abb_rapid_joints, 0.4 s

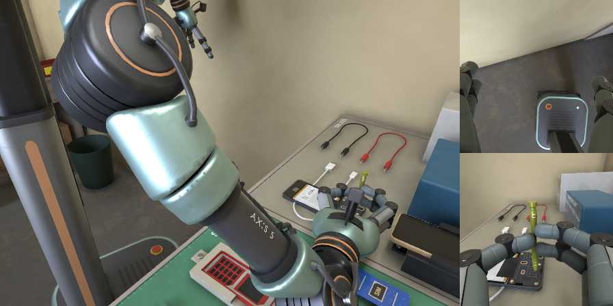R joints -27 44 51 -1 75 128, 337 -519 79, 91 42 0, 42 -91 1, 0, tips 0 -10 130, 12 6 131, -12 6 131. L joints -4 2 129 1 -103 91, 440 242 161, 37 0 -93, 0 -100 0, 126, tips 0 75 145, 12 -74 147, -12 -74 147. Torso joints 794. Base. Camera -75 -741 398, 47 72 -51, 84 -55 0
T_ROB_R: MoveAbsJ [-26.7,44.2,50.9,-0.9,74.7,127.9], vmax, fine, tool0;
T_ROB_R: g_MoveTo 0.0;
T_ROB_R: Set_thumb [0.0,-10.1,130.1];
T_ROB_R: Set_index [11.5,6.1,131.2];
T_ROB_R: Set_middle [-11.5,5.7,131.1];
T_ROB_L: MoveAbsJ [-4.2,1.6,129.3,1.3,-103.2,90.9], vmax, fine, tool0;
T_ROB_L: g_MoveTo 126.1;
T_ROB_L: Set_thumb [0.0,75.1,145.4];
T_ROB_L: Set_index [11.5,-74.1,146.5];
T_ROB_L: Set_middle [-11.5,-74.1,146.5];
Set_torso [793.9];
Set_base [0.0,0.0,0.0];

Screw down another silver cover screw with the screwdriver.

T_ROB_R: MoveAbsJ [-38.4,41.9,68.8,22.9,57.5,109.9], vmax, fine, tool0;
T_ROB_R: Set_thumb [0.0,5.8,121.9];
T_ROB_R: Set_index [11.5,-10.9,118.0];
T_ROB_R: Set_middle [-11.5,-13.3,112.1];
T_ROB_L: MoveAbsJ [-4.1,1.4,129.2,1.1,-103.3,90.8], vmax, fine, tool0;
Set_base [0.0,0.1,0.0];
